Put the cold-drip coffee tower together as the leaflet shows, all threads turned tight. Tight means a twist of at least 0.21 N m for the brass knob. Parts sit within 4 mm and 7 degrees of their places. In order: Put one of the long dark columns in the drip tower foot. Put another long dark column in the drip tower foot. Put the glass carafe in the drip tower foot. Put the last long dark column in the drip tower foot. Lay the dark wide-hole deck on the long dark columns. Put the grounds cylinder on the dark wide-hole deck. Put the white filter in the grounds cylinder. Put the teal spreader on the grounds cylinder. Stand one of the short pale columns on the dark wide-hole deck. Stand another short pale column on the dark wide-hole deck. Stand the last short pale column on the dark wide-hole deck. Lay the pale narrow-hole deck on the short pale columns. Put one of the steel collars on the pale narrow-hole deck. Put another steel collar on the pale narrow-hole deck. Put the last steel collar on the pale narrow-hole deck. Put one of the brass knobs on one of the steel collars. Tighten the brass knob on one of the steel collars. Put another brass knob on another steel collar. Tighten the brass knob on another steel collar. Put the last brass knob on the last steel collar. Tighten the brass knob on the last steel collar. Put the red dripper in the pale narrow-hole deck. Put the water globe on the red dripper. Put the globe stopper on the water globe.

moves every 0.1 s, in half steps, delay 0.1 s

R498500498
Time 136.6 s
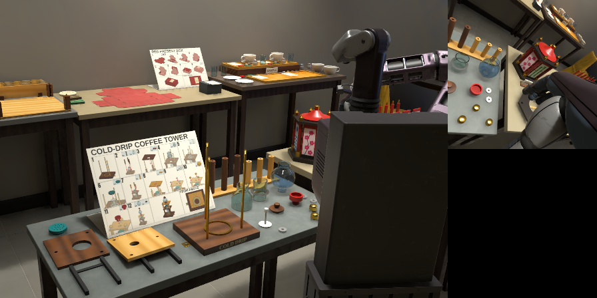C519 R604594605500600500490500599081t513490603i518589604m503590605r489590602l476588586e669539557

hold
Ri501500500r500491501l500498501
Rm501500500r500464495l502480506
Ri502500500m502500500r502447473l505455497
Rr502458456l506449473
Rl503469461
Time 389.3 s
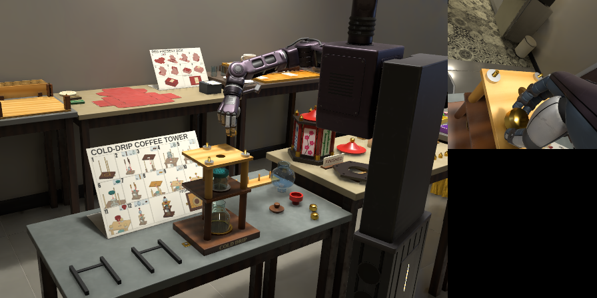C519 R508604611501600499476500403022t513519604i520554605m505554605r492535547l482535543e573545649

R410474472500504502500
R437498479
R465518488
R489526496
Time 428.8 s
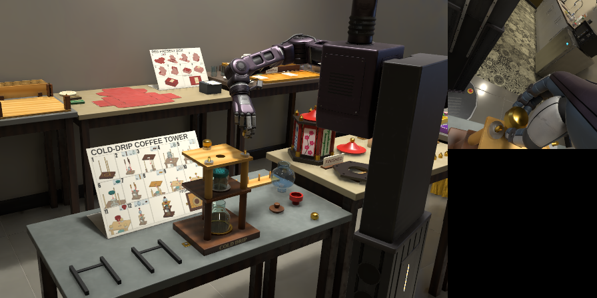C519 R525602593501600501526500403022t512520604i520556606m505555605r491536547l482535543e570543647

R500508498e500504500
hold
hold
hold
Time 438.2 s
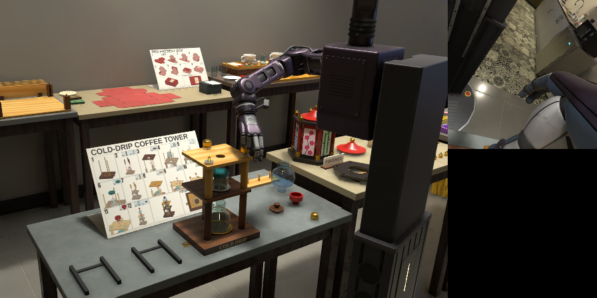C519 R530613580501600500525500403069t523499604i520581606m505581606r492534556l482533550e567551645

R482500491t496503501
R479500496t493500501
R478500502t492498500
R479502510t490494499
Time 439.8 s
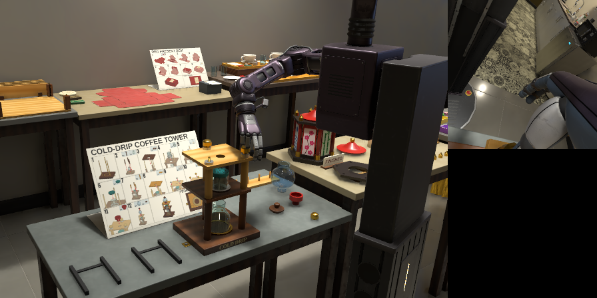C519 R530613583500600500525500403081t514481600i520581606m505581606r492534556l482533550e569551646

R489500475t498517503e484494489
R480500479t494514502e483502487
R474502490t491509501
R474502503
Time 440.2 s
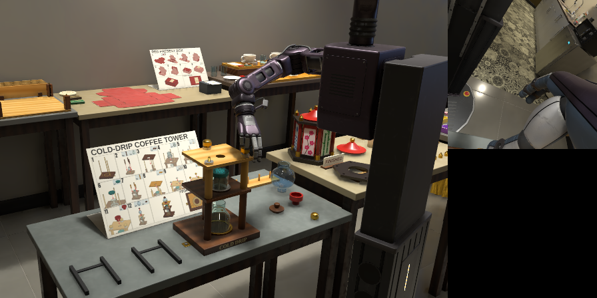C519 R529612579501600500525500403067t524501604i520581606m505581606r492534556l482533550e566550644

R480502512t489498500
R483502519t487493500
R490502522t487488499
R496504525t491484499
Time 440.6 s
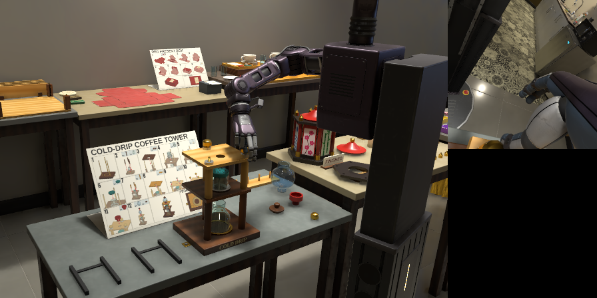C519 R525612580501600500525500403056t512512605i520581606m505581606r492534556l482533550e565551643

R506504523t497481498
R515502518t502482498
R522500510t506486498
R523498502t510493500
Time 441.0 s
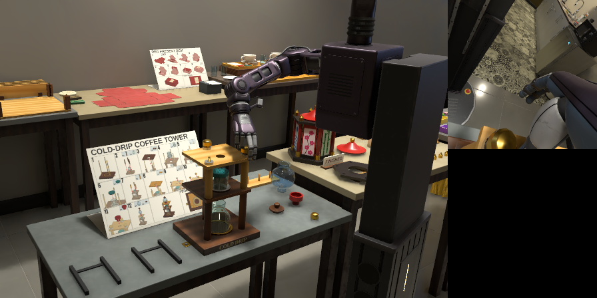C519 R527613585501600500526500403077t500491601i520581606m505581606r492534556l482533550e568551645

R521498490t512499501
R517500483t514503502
R512500477t513507503
R505500473t508511503
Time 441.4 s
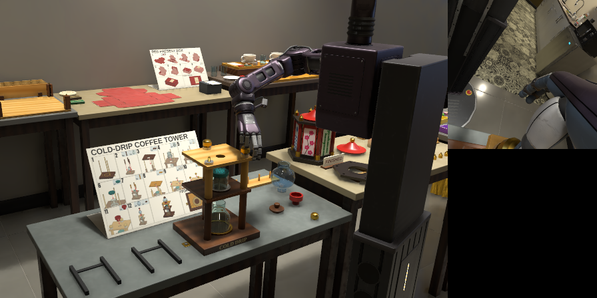C519 R530613584501600500526500403081t514486601i520581606m505581606r492534556l482533550e569551646

R495500474t502511502e486496490
R488500478t498510502
R481498487
R478500492t493504501
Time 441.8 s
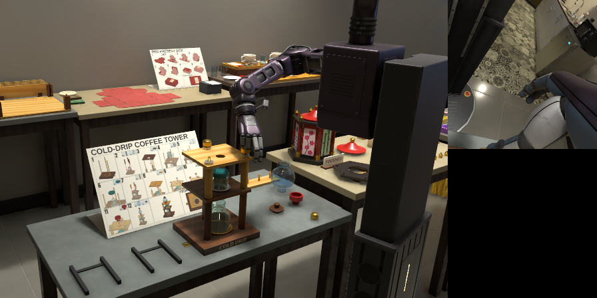C519 R530613580501600500525500403071t525497604i520581606m505581606r492534556l482533550e567550645

Rt490502501
R487502498t487499501
Rt485496500
Rt486494499
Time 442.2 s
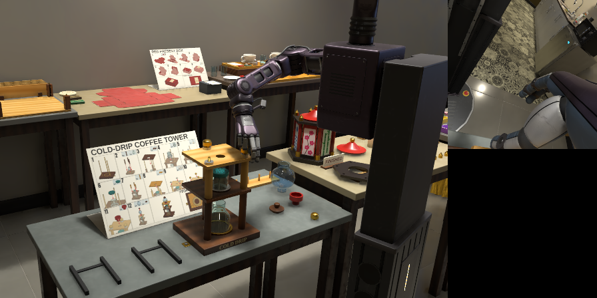C519 R528613579501600500525500403062t519506606i520581606m505581606r492534556l482533550e565551643

Rt486492498
Rt489490497
R494500503t492489497
R493500505t496488498
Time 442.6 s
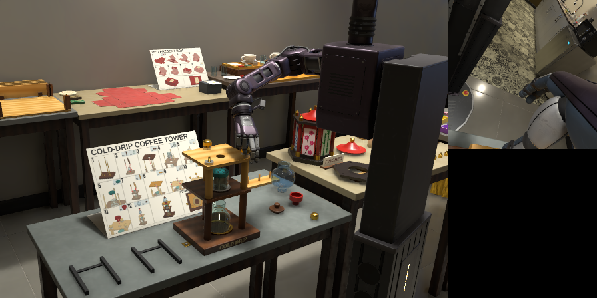C519 R527613579501600500525500403065t506503604i520581606m505581606r492534556l482533550e565551643

R489500508t500488498
R490500510t504489499
R492500512t507491499
R496500511t508494499
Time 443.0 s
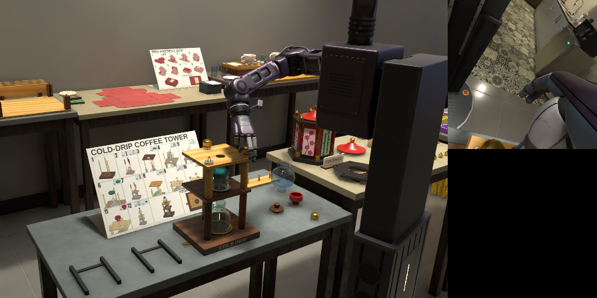C519 R525613580501600500526499403072t504496603i520581606m505581606r492534556l482533550e565551643

R498500513t509495499
R502500514t510496500
R506500513t511497500
R510498510t512500501
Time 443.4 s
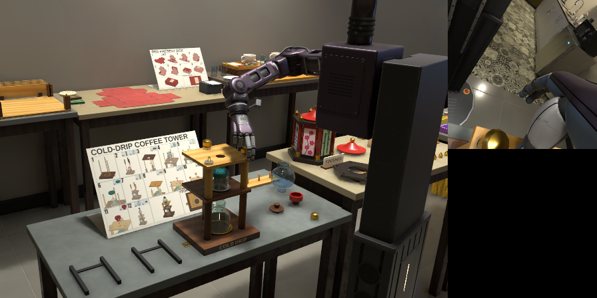C519 R525613583501600500526500403076t507492603i520581606m505581606r492534556l482533550e566552644

R514498508t512502501
R515498505t513503501
R516500501t512504501
R518500497t511506501
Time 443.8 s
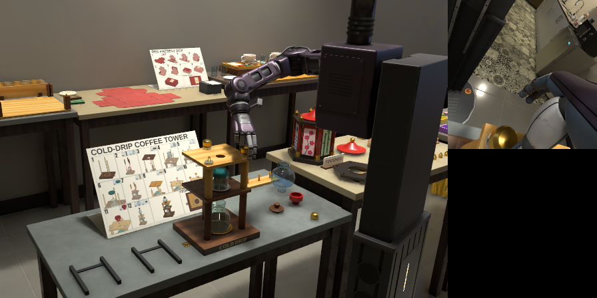C519 R526613585500600500526500403077t515491603i520581606m505581606r492534556l482533550e568551645

R517498493
R512498490t502506501
R508500490t500505501
R506500491t498504501
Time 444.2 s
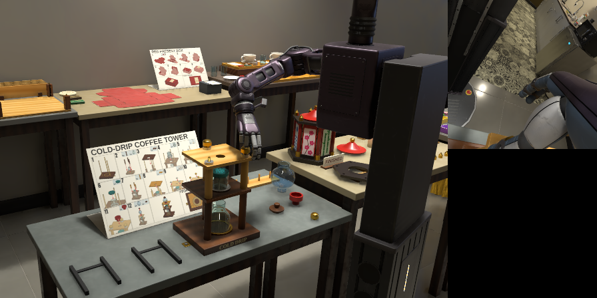C519 R529613584500600500526500403073t523495604i520581606m505581606r492534556l482533550e569551646

R506500489t497504501e498490500
R505500485t496503501e496490499
R503498483t494502501e493498495
R499498486t492502500
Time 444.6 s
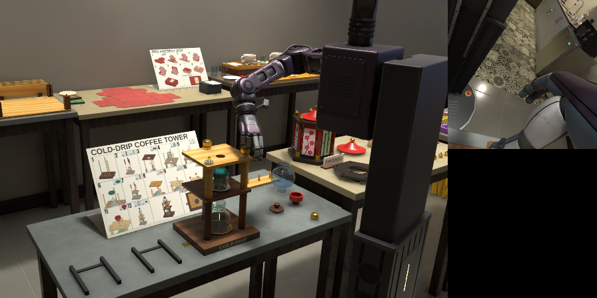C519 R531613582501600500525500403069t521499605i520581606m505581606r492534556l482533550e568550646

R496500487t491501500
R491500485t490501500
R487500486t488500499
R486500488t487499499
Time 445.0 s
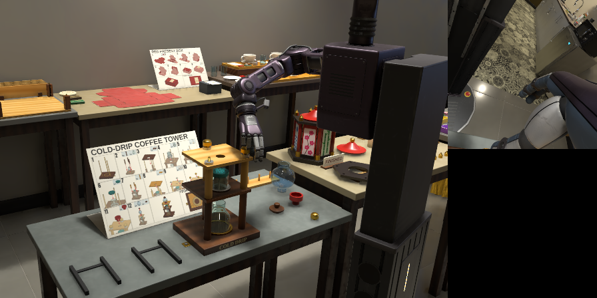C519 R530613580501600500525500403067t519501605i520581606m505581606r492534556l482533550e567551645

R484502493t486497499
R484502499t488495498
R484500503t491493498
R485500505t495491498
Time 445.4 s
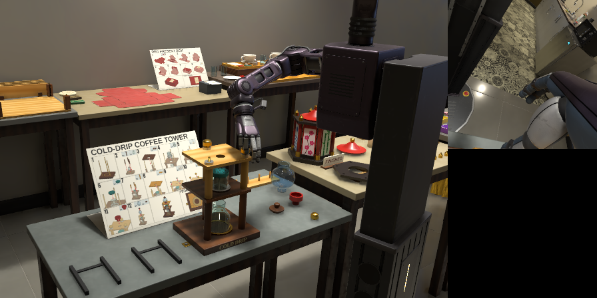C519 R528613579501600500525500403063t507505605i520581606m505581606r492534556l482533550e565551643

R487500506t499490498
R489500508t501489499
R492500510t504490499
R494502511t506492499
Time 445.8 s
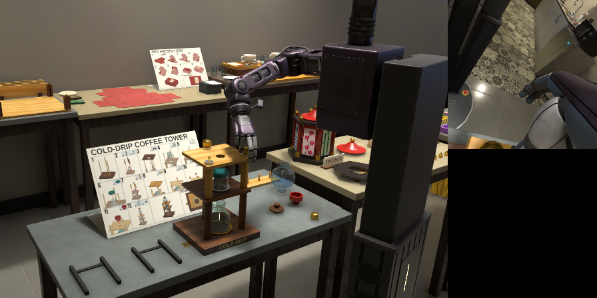C519 R525613580501600500526499403070t504498604i520581606m505581606r492534556l482533550e565551643

R498500513t508495500
R502500514t509496500
R506500511t510498500
R508500511t511499500
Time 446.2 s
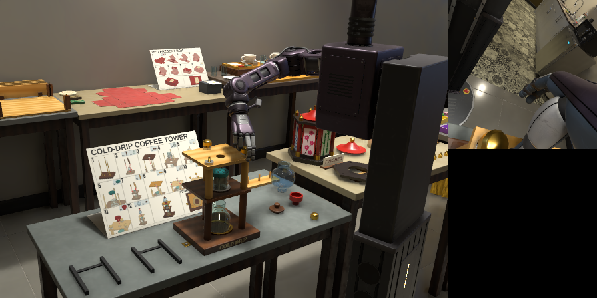C519 R525613583500600500526500403075t506493603i520581606m505581606r492534556l482533550e566552644

R512500508t512501501
R515498505t512503501
R517498503t512504501
R518500499t512506502
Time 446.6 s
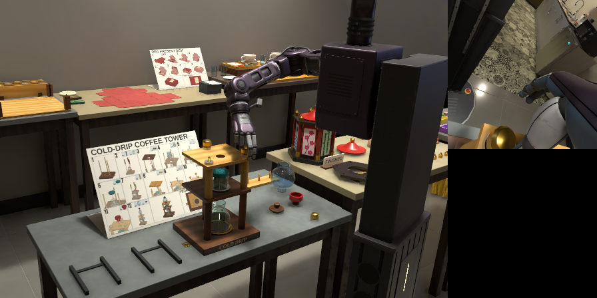C519 R526613585500600500526500403077t510491603i520581606m505581606r492534556l482533550e568552645

R519500494t512508502
R519498491e505490505
R514498489t504511502e502494502
R508500488t501508501e500496500
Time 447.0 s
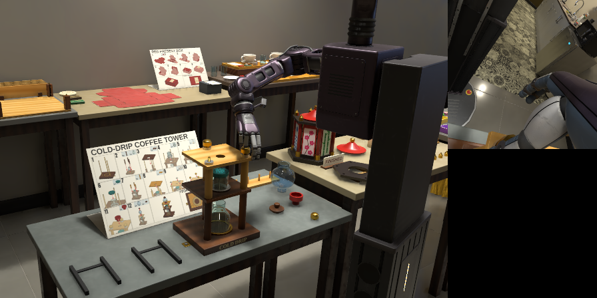C519 R529613585500600500526500403073t522495604i520581606m505581606r492534556l482533550e569551646

R504500489t499505500
R504500487t497502500
R503500485t496500500
R501500486t494499500
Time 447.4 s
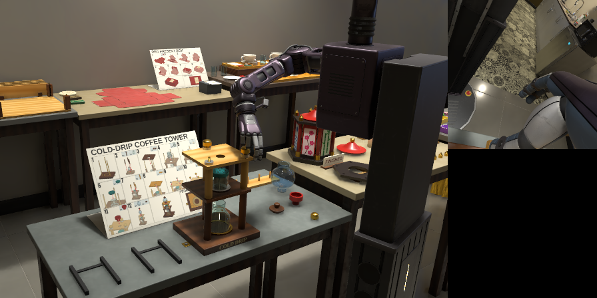C519 R530613582500600500525500403067t522501605i520581606m505581606r492534556l482533550e569550646

R498500486t493498500
R493500485t491499500
R489500486t490499500
R486500488t488499500
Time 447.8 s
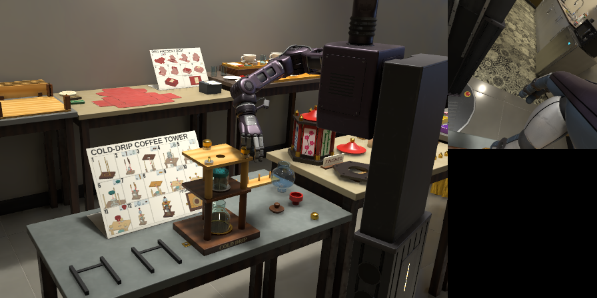C519 R530613580501600500525500403068t520500605i520581606m505581606r492534556l482533550e568550645

R484500493t487498499
R483500495t485497499
R479500498t484496498
R496500499500500500500t482495498
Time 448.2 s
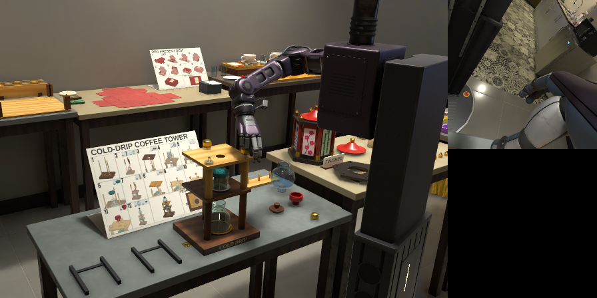C519 R529613579501600500524500403065t521503605i520581606m505581606r492534556l482533550e566551643

R499500496t480493497
R498500498t481492497
Rt490491497
Rt497491498
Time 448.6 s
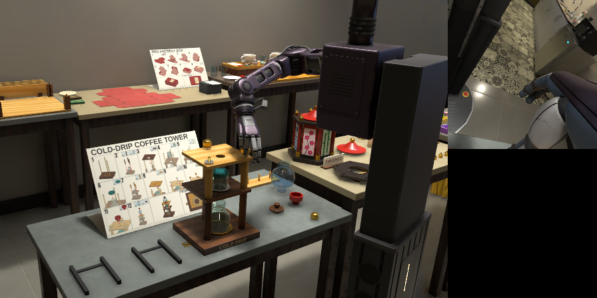C519 R529613578501600500524499403066t503502604i520581606m505581606r492534556l482533550e566551644

hold
Rt500490498
R494500501500498502500t502490498
R489500504t504489498
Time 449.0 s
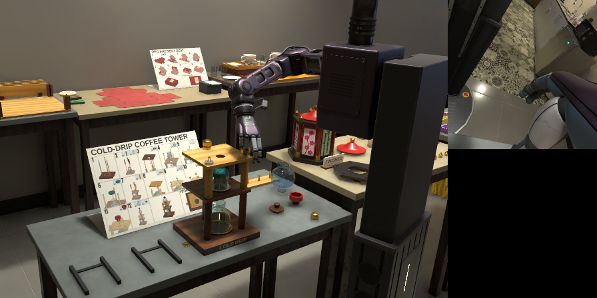C519 R529613578501600500525499403067t504501604i520581606m505581606r492534556l482533550e566551644

R487500508t506489498
R485500509t506488498
R486500511t505487498
R486502513t504486498
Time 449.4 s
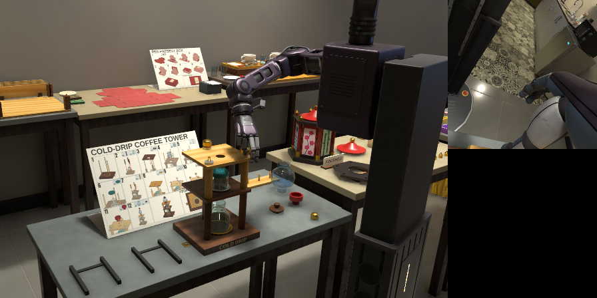C519 R527612578500600499526499403064t512504605i520581606m505581606r492534556l482533550e565551643

R486502515
R489502516t501483497
R489502520t500481496
R492504524t499479496
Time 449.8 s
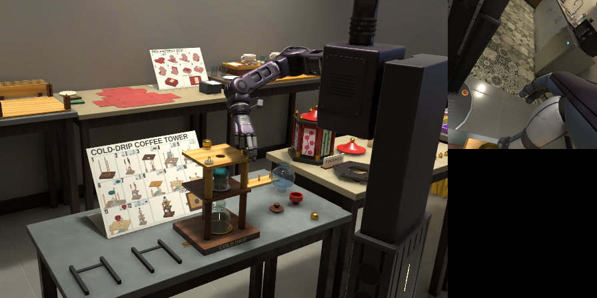C519 R525612579501600499525499403059t516509605i520581606m505581606r492534556l482533550e565552643

R494504525t498476495
R496504525t498473495
R498502502500500500500t498473495
hold
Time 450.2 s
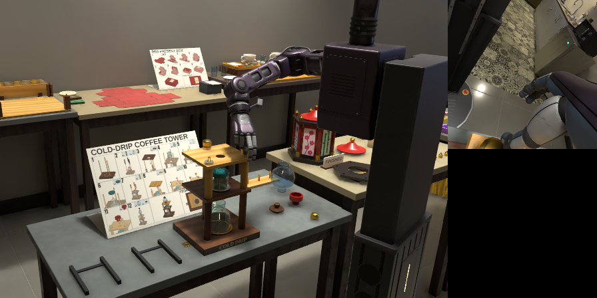C519 R525612580500600500525499403057t514511605i520581606m505581606r492534556l482533550e565552643

Rt499476495
R494500511500500500500
hold
Rt499479496
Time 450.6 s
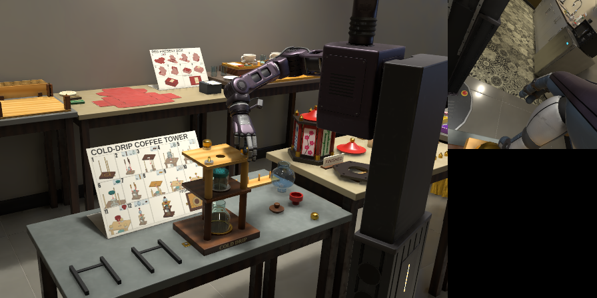C519 R525612579501600499525499403060t515508604i520581606m505581606r492534556l482533550e565552643

R493502505t498495500i500489500m500489500
R488504500t497497501
R483504497t497498500i500490499m500490499
R487504494i500497500
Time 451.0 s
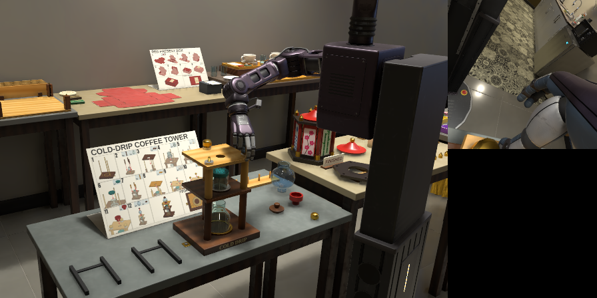C519 R523613579501600499525499403051t513506605i520570605m505570605r492534556l482533550e564553642

R489500504i500498500m500498500
R484500523t500504500
R487500541t500503500m500499500
R497500549t500507500i500496500m500496499r500500499l501500499
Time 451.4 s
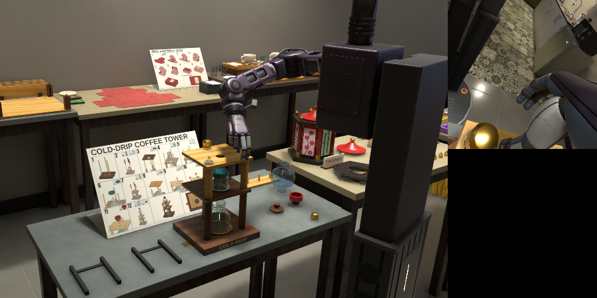C519 R521613582501600499526499403048t513508604i520568605m505568605r492534556l482533550e563553641

R512500547t500503500i500499500m500499500r500501500e526492522
R525500538t500501500m500501500r500501500l501500500
R525500526i500502500r500500501
R515502514i500501500
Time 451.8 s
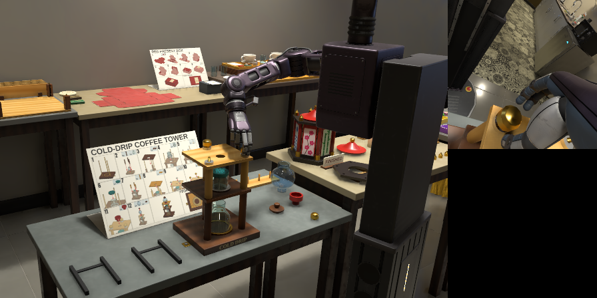C519 R524613592501600499525499403043t513511604i520567605m505567605r492534555l483533550e568552645

R503504506
R498506502
hold
hold
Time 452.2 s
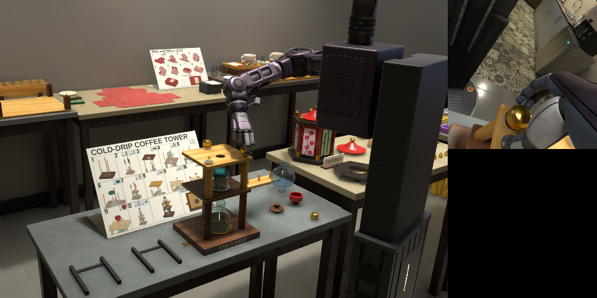C519 R524614593501600499525499403044t513511604i520568605m505568605r492534556l483532550e570553647

hold
R501498494502500502500t500505500i500495500m500495500
R503498491
R503498491t500505500i500495500m500495500
Rt500504500i500495500m500496500
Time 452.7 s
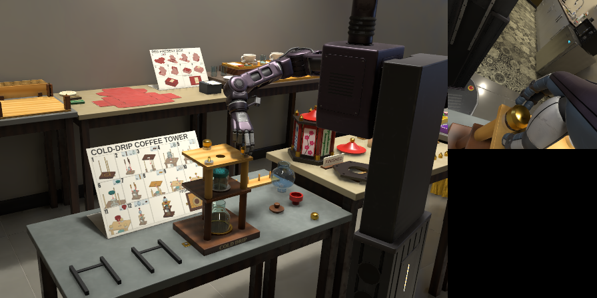C519 R525614593500600500526500403036t513515604i520563605m505564605r492534556l483532550e570553647

Rt499504500i500495500m500496500
Rt499504500i500494500m500496500
Rt500504500i500494500m500496500
Rt500504500i500499500m500496500
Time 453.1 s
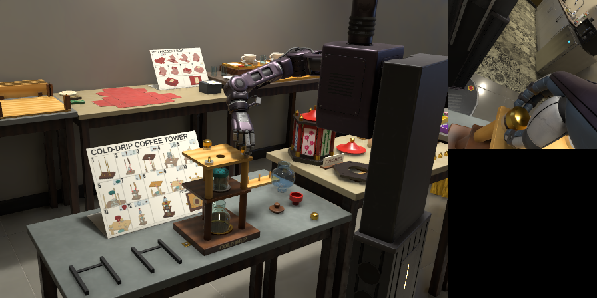C519 R525614593500600500526500403027t512519604i520558606m505559605r492534556l483532550e570553647

Rt500504500m500495500
Rt501506499i499495499m500498499r500500499
Rt502516495i498488497m500493497r500500497l500500498
Rt502521493i498487496m500491496
Rl500500498
Ri498487496m499490496r500500498l501500498
Rt502520493r500500498
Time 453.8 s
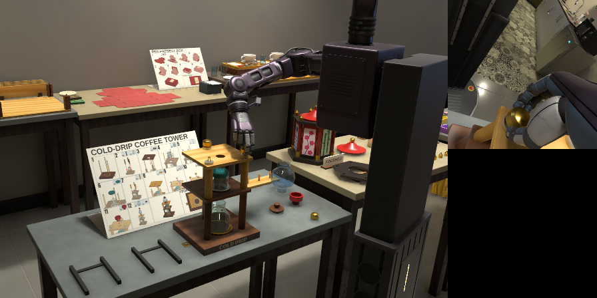C519 R525614593500600500526500403022t512522604i520556605m505557605r492534552l483533547e570553647

Rt502521493m500489496r500500498l501500498
Rr500500498l500500498
R497498496
Rr500500498l500500498
hold
Rt502524491i498485495m499488495r500501498l500501499
Rt503527490i498484495m499487495
Rt503528489i498483495m499486495
R497498496500508500500r499501499l500501499
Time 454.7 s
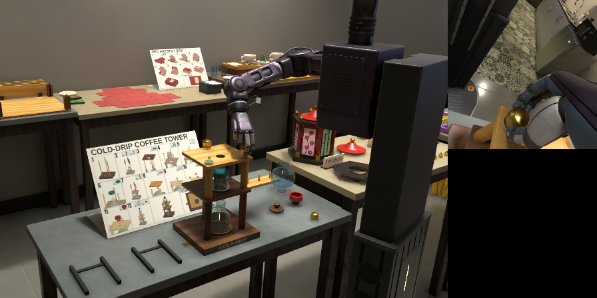C519 R525614593500600500526500403021t513522604i521555605m506557605r492534548l482533544e570553647

R499498496500524500500m499486494
R500498498500534502500
R500498498500540502500e523488516
R497498496500540500500t504521493i497489496m500490496r500501499l500501500
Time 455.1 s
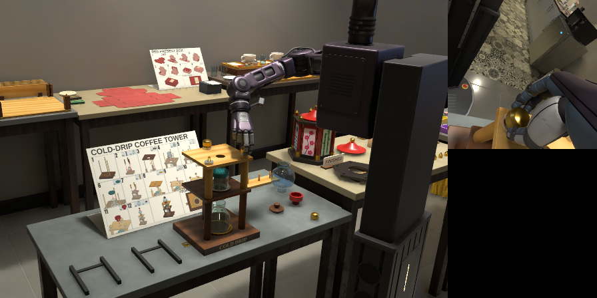C519 R525614593500600500509500400020t510522604i522554606m505556605r491535548l482534543e574552649

R497498496500540500500t506523492i496488496m500489496
R497498496500540500500t508526490i496487495m500488495
R498500498500540500500t509529488i496484494m499487494
R500500498500540500500e516478509
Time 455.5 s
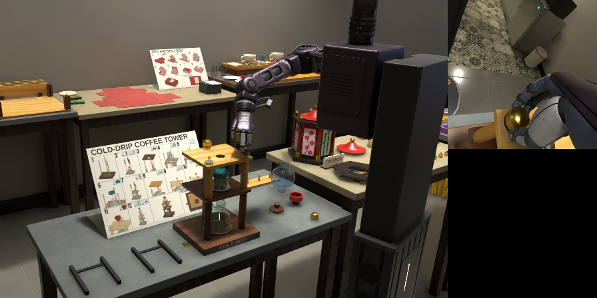C519 R525614592500600500481500402020t509522604i521555606m506555605r491536547l482535543e578549652

R500498498502540500500t510528488
R500498498502540500500t512528489
R500498498500540500500
R500498498500540502500
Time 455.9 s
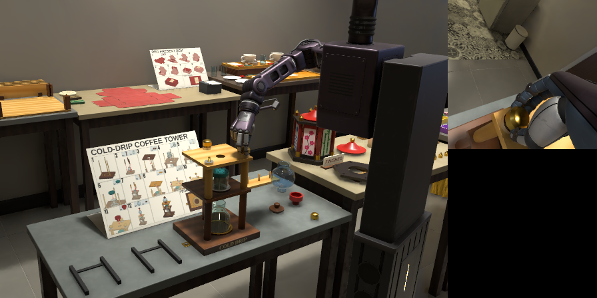C519 R525614593500600500455500410019t508523604i522554606m505555604r491536547l482535543e580544653

R502498498500540500500t513528488m500489495e500472498
R501498496500540500500t514528488i495483493
R501498496500540500500
R501498496500536500500
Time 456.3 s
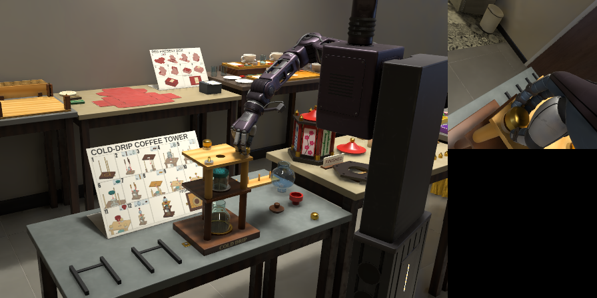C519 R524614593500600500436500423018t507523604i522554605m505555604r491536547l482535543e581541653

R501498496500526500500t516529488
R499498496500520500500
R499498496502516500500t518529487m499488495
R502498498502516498500
